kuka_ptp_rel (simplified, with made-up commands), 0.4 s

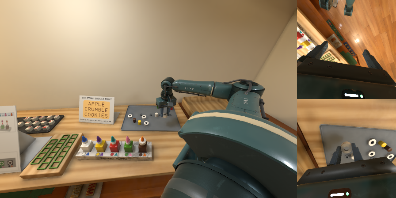R joints 88 95 -93 107 -92 85 -137, 340 -499 106, 0 -1 -100, 52 86 -1, 32. L joints 115 48 -86 126 -63 98 -99, 316 156 280, 0 0 -100, 0 100 0, 110. Torso joints 389. Base. Head -48 31. Camera 89 -66 519, 57 -63 -52, -74 -67 0

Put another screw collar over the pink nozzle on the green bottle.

R: PTP_REL {A1 2.53, A2 -7.01, A3 6.70, A4 10.82, A5 3.56, A6 8.77, A7 -2.01}
R: GRIP(0.0)
